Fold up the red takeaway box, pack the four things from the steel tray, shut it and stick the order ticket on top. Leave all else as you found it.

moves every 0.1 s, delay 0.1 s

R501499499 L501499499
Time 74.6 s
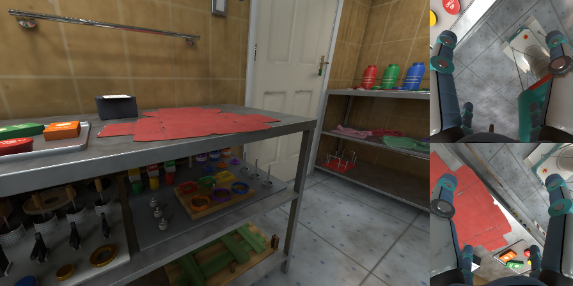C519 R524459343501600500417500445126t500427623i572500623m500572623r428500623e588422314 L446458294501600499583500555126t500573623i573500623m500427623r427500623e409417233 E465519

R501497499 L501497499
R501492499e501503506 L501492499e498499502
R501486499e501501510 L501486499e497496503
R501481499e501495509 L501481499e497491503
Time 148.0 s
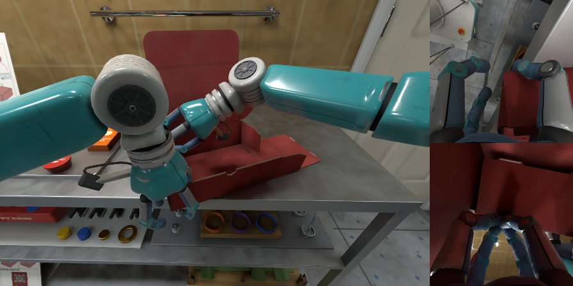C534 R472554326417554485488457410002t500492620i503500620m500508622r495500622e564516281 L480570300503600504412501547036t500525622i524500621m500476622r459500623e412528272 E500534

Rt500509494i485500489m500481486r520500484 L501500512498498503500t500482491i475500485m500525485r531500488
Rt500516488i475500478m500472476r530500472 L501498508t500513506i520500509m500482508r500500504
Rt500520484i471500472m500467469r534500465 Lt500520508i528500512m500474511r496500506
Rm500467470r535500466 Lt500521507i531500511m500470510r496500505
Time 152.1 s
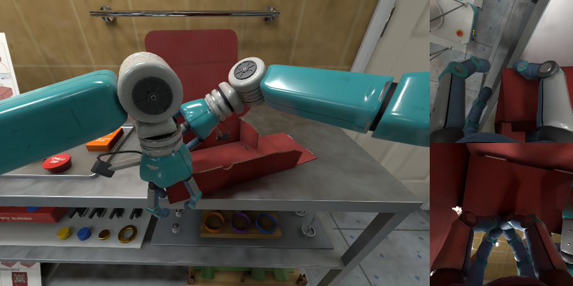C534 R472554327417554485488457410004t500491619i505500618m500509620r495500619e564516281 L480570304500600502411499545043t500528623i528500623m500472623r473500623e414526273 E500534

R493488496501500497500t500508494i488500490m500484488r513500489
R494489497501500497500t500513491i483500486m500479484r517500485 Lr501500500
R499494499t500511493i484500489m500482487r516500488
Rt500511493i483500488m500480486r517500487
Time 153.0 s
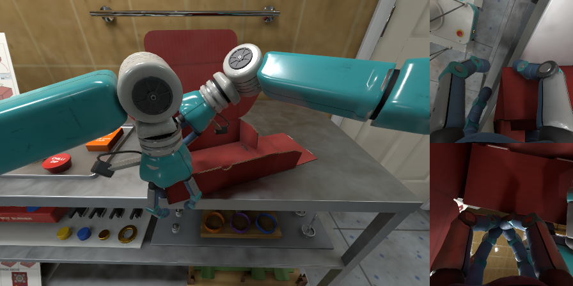C534 R473551326423562486484460410005t500490620i506500618m500509620r494500619e566512283 L480570304500600502411499545043t500528624i528500623m500472623r473500623e414526273 E500534

R524496507504502480500m500503502 L501498499
R528496508504502476500t500502498i497500498m500495497r503500498
R529496508504503475500t500511493i484500489m500483489r516500489 Lr501500500
R529497508504503476500t500517490i477500483m500476483r523500483
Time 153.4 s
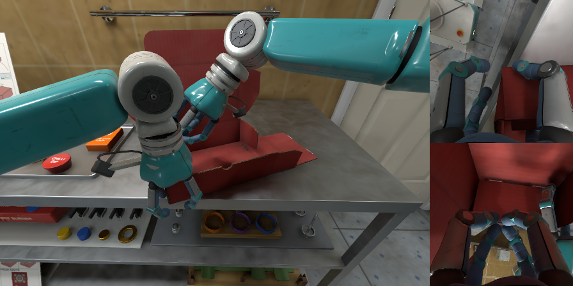C534 R485550330447585493469472409004t500490619i506500618m500508619r494500619e570502289 L480570304500600502411499545043t500528623i528500623m500472623r472500623e415526274 E500534

R529496508504502476500m500479484r521500484 Lr501500501
R529496509504502475500t500506497i489500493m500487492r512500492
R526500508504503476500t500499501i498500499m500497498r503500499
R521508506504502479500t500493503i506500503m500505502r494500503
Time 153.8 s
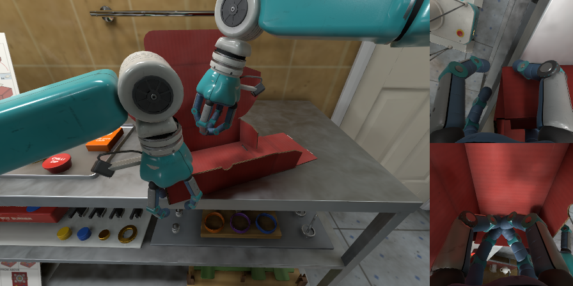C534 R499550334481598499458491410002t500492619i505500618m500507619r495500618e568492293 L480570304500600502411499545043t500528623i528500623m500472623r472500624e415526274 E500534

R514522504503501487500m500504502
R508535502t500496502r496500502
R503539500t500507497i491500495m500490495r510500495
R500533499t500516490i479500485m500478485r522500484 Lt500498500r501500499
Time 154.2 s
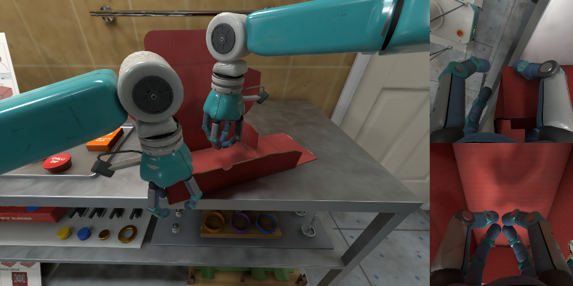C535 R503564335493600501457498410009t500487621i509500620m500510620r492500620e563496291 L480570304500600502411499545043t500528623i528500623m500472623r472500624e415526273 E500534

R499523499t500519487i474500480m500474479r526500479
R499515499500500500500t500511493i482500487m500481486r518500486
R500512499t500504498i491500495m500490494r509500494
R500510499t500497501i500500501m500499499r501500500 Lt500499500
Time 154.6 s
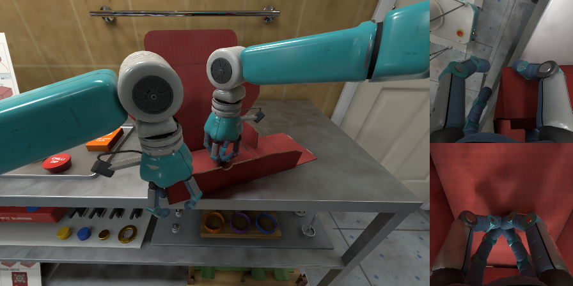C534 R503572336493600501457498410000t500493618i505500618m500507618r495500618e560500290 L480570304500600502411499545042t500528623i528500623m500472623r472500623e415526274 E500534

R500510498t500498501i499500500m500498499
Rt500505498i488500493m500488493r512500492
Rt500512493i479500484m500478484r522500483
Rt500514492i477500482m500476482r524500481 Lr502500500
R500509498
hold
